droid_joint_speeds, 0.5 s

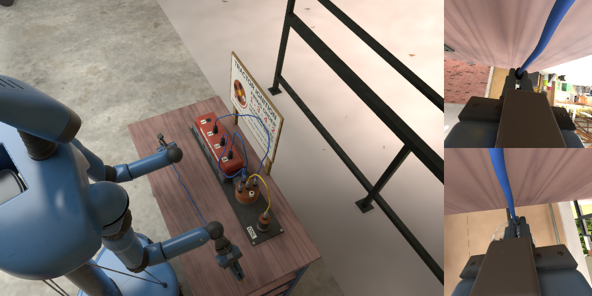R joints 20 -5 106 -47 -84 -109, 375 -497 862, -4 -76 -64, 100 -6 0, 11. L joints -19 10 88 -51 -102 -90, 506 247 862, 13 76 -64, -99 17 0, 14. Torso joints 684. Base. Camera 41 -757 2319, 39 45 -81, 77 -64 1

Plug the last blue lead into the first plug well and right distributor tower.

[0.05, -0.01, 0.19, 0.30, -0.08, 0.08, 1.00, 0.09, 0.01, 0.22, 0.25, -0.06, 0.15, 1.00, 0.000, 0.000, 0.000, 0.000]
